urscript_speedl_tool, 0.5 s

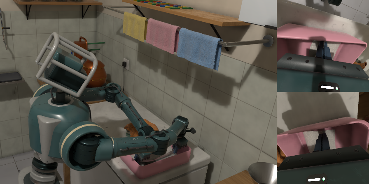R 269 894 1328, -1 97 23, 53 20 -83, 2. L 58 896 1211, -16 96 24, -51 -29 81, 2. Base. Camera 927, 3 39 92, 100 -8 0

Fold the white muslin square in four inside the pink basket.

speedl(in_tool([0.001, 0.001, 0.001, 0.00, 0.00, 0.00]), a=5) # right
rq_move(223) # right
speedl(in_tool([0.000, 0.000, 0.000, 0.00, 0.00, 0.00]), a=5) # left
rq_move(223) # left
set_base([0.000, 0.000, 0.000])
